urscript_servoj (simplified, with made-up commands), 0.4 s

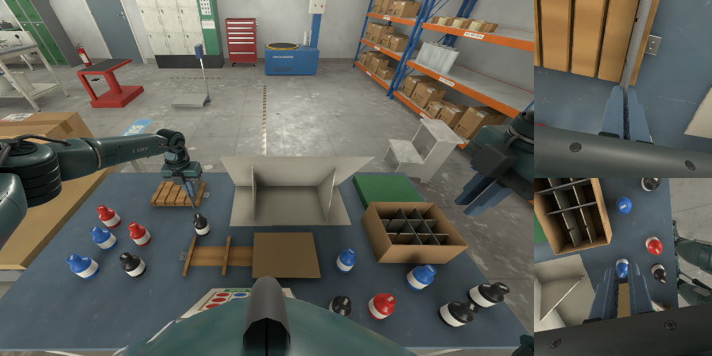R joints 115 82 -95 124 -76 104 -47, 331 -350 321, 0 0 -100, -100 0 0, 13. L joints 85 29 -112 54 -79 67 -157, 591 270 75, 0 -1 -100, -1 -100 1, 3. Torso joints 453. Base. Head 0 43. Camera 112 0 586, 73 0 -68, 0 -100 0
right: servoj([2.0047, 1.4369, -1.6620, 2.1645, -1.3322, 1.8196, -0.8149])
right: rq_move(226)
left: servoj([1.4763, 0.5104, -1.9518, 0.9423, -1.3709, 1.1774, -2.7405])
left: rq_move(249)
set_torso([0.453])
set_base([0.000, 0.000, 0.0000])
set_head([-0.0011, 0.7489])

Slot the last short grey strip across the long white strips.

left: servoj([1.5160, 0.5314, -1.9470, 0.9838, -1.3717, 1.2084, -2.7238])
left: rq_move(246)
set_base([0.000, 0.000, 0.0002])
set_head([0.0008, 0.7489])
